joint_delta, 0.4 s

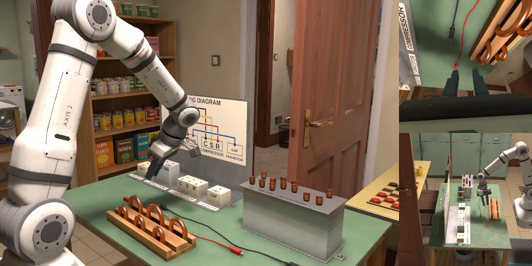R joints -9 16 118 34 60 54, 449 167 947, -20 45 -87, -91 -41 0, 26. Torso joints 423. Base. Camera -118 -631 1296, 67 70 -23, 72 -69 -1

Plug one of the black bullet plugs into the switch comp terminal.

R568573530676455413500 B500500500
